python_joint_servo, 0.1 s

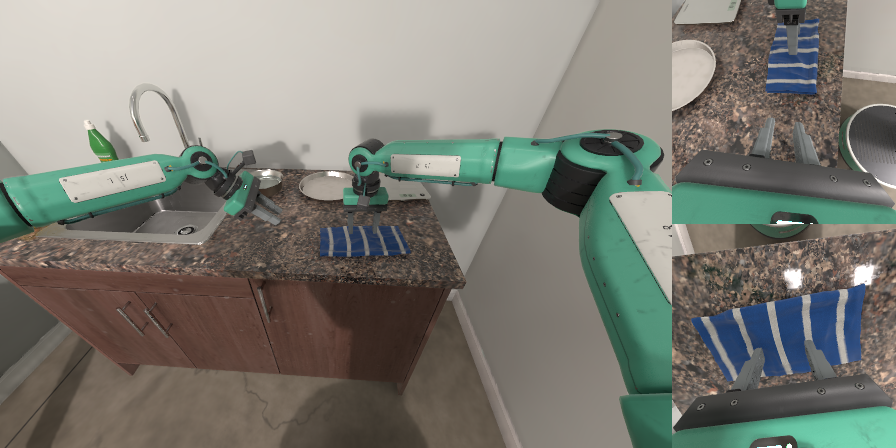R joints 106 25 -110 82 -74 80 56, 666 -118 960, -1 -1 -100, 5 100 -1, 56. L joints 103 43 -103 91 -52 51 -62, 667 116 1018, 12 -67 -73, -98 5 -20, 26. Torso joints 576. Camera 143 -5 1381, 79 -6 -61, -7 -100 0
right.servo_j([1.848, 0.428, -1.912, 1.431, -1.291, 1.401, 0.986])
right.gripper.move(0.056)
left.servo_j([1.791, 0.753, -1.799, 1.588, -0.910, 0.896, -1.090])
left.gripper.move(0.026)
torso.move(0.576)

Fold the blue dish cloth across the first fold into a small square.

right.servo_j([1.822, 0.427, -1.923, 1.439, -1.318, 1.369, 0.989])
